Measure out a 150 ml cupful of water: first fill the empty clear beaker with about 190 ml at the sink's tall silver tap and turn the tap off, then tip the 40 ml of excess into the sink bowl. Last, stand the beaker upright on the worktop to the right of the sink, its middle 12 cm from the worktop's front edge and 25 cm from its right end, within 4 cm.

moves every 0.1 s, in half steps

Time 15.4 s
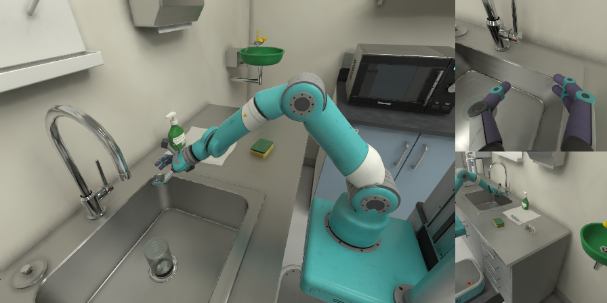C534 R441608379414551501497492600062t500462622i510538623m490537623e541540362

R447458481494502518500t500503500i500489500m500488500
R446458484494502518500t500505500i500488500m500488500
R446458484494500518500t500507500i500488500m500488500
R447458483494500518500t500510500i500493500m500495500
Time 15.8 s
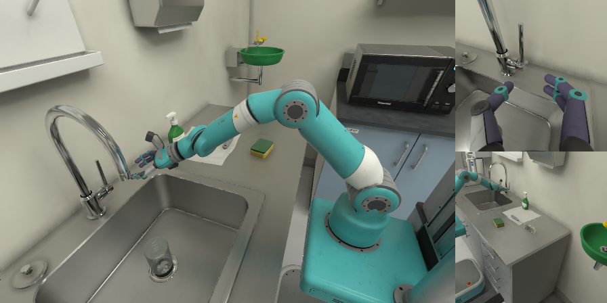C534 R431599376409541500498495600045t500466622i510526624m490525623e537544360

R447460483494502518500t500512500i500494500m500495500
R444466485496502517500t500503500i500498499m500499500
R443474487497502514500t500505499i500493499m500493499
R444486491496502510500t500503500i500498500m500498500
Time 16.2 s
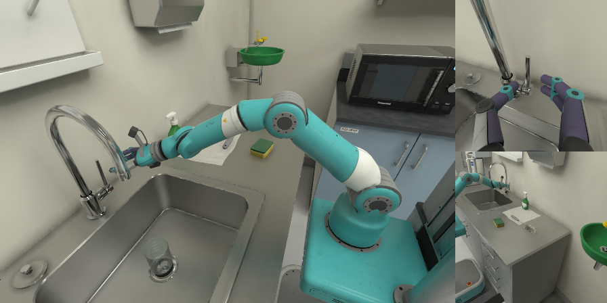C534 R417592372405530500500499600030t500475622i510519623m490519623e532549359

R446494495t500506499i500496499m500496499
R449502497499500503500t500514496i500491497m500491497
R452508498t500501500i500499500m500499500
R452510500t500498501i500503501m500503501
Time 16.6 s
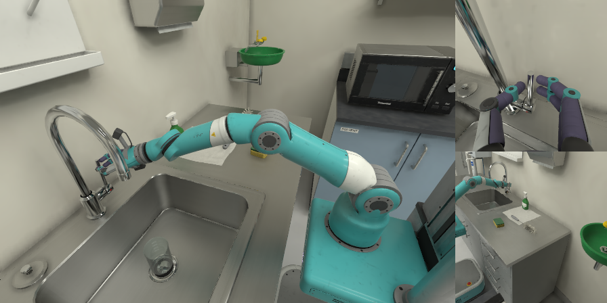C534 R406593371404528500500500600018t500483621i510515622m490515622e525560359

R455510501499500503500
R461510501t500498501
R468508502
R482504503
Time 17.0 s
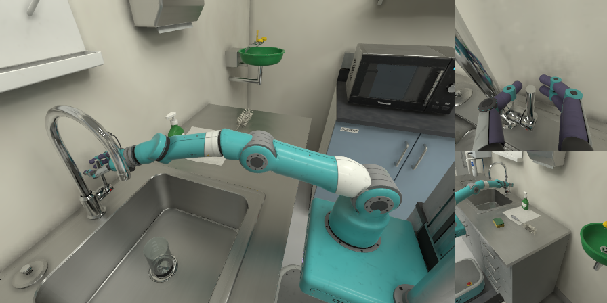C534 R399595371404528500500500600025t500479622i510519623m490519623e518574359

hold
hold
R500500500
Rt500504500i500496500m500496500
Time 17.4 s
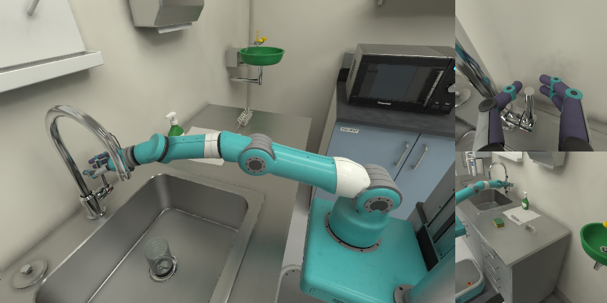C534 R399595371404527500500500600025t500479622i510519623m490519623e518577359

hold
Rt500505500i500495500m500495500
Rt500504500i500495500m500495500
Rt500504500i500495500m500495500
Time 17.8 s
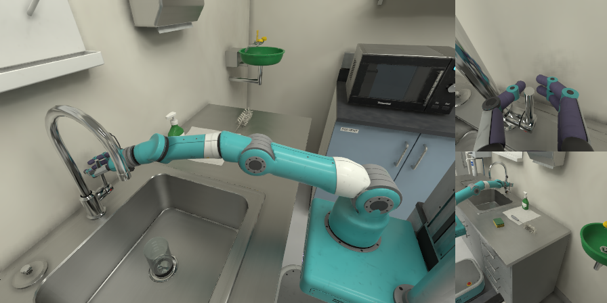C534 R399595371404527500500500600014t500485622i510513623m490514623e518577359

Rt500504500i500495500m500495500
Rt500504500i500495500m500495500
Rt500504500i500495500m500495500
Rt500504500i500495500m500495500
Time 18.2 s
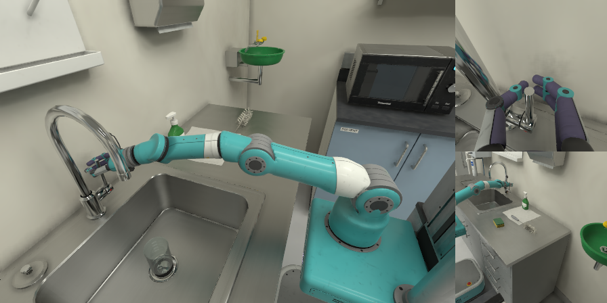C534 R399595371404527500500500600004t500490622i510508623m490508623e518577359

Rt500504500i500495500m500495500
Rt500504500i500495500m500495500
Rt500505500i500497500
R502500499t500503499i500497499m500497499
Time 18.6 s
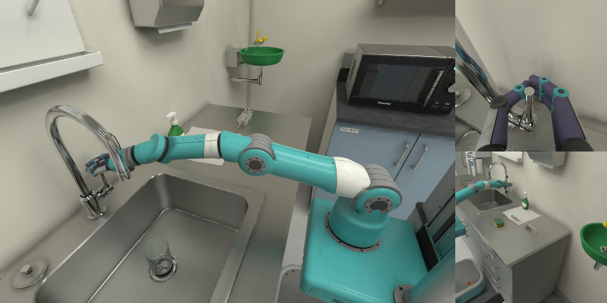C534 R399595371404527500500500600000t500494622i510504623m490503623e518577359

R507500495500498500500t500513493i500489495m500489495
R516500491t500524484i500480488m500480488
R522500491t500526481i500478486m500478486
R525502492t500518488i500485491m500485491
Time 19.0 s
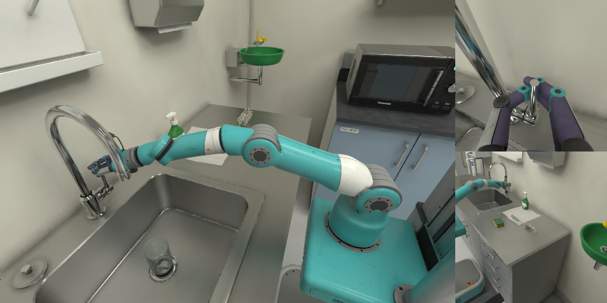C534 R402595370404527499499500600000t500503618i510495619m490498620e520570358

R525504492i500489494m500487492
R523502493500502500500t500521483i500485490m500480486
R516502496i500484489
Rt500520484m500479486
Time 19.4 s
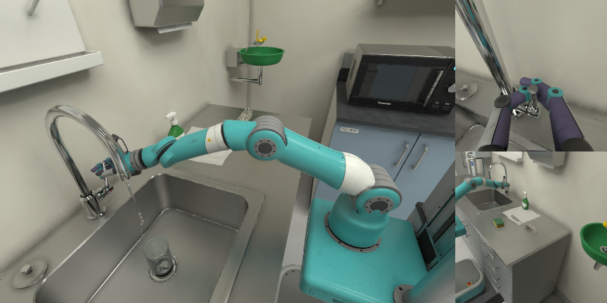C534 R405595368404527500500500600000t500505616i510491617m490498620e522563357

Ri500488492m500478485
Rt500518486
Rt500517488i500488492m500478486
Rm500480488
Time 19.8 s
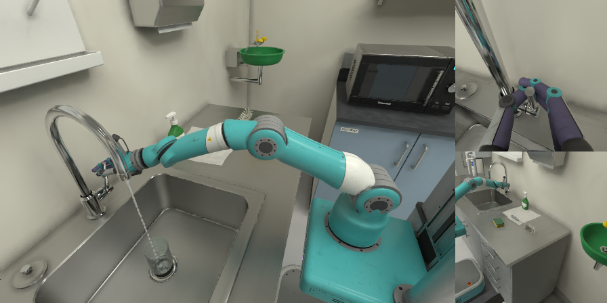C534 R405595369404527500500500600000t500509615i510489617m490495619e523563357

R500500500t500506496i500494496m500491495
R498500501t500499500i500500499m500500499
R496500502t500498499i500502499m500502499
R496500502t500489503i500511503m500509501
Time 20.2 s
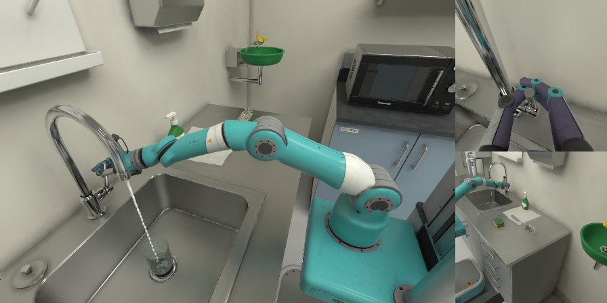C534 R405595369404527500500500600000t500507616i510491617m490497620e522564358

R496500502t500478506i500522504m500519502
Rt500475507i500521505m500521503
R509498501t500476507i500523506m500520504
R523494499t500481505i500520506m500516504
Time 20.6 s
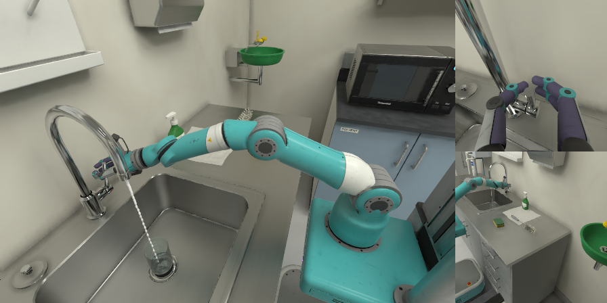C534 R406595369404527500500500600013t500486621i510511621m490515622e523564358

R545488499t500491502
R563486500501500497500t500496500
R575498508503500492500i500502500
R580518516505498487500
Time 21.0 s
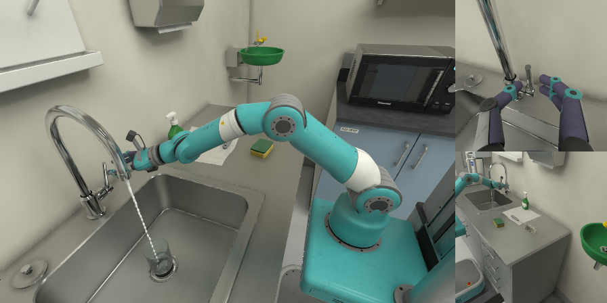C534 R419594370405530500500499600024t500480622i510519623m490519623e531550357

R581536523507498480500
R579548528507498475500
R577556533509498475500
R575558534509496475500
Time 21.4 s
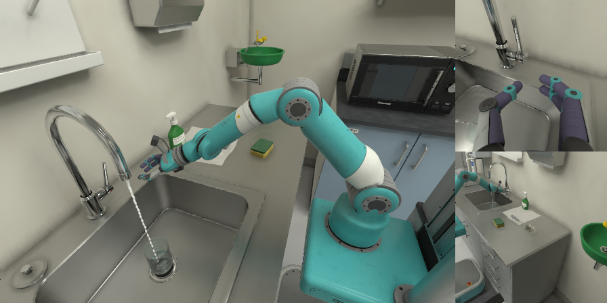C534 R434603376410543501498494600025t500480622i510519623m490519623e538542360

R571552529507496475500
R563546526506498478500
R547536519506500482500
R531526513504500488500
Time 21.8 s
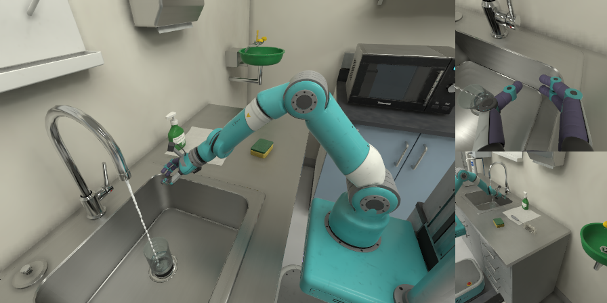C534 R448613381417556502495489599025t500480622i510519623m490519623e543540362

R516514508
hold
hold
hold
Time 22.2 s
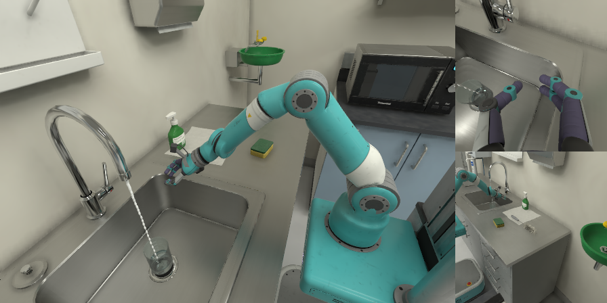C534 R450615382419558502495489599025t500480622i510519623m490519623e543539363

hold
hold
hold
hold
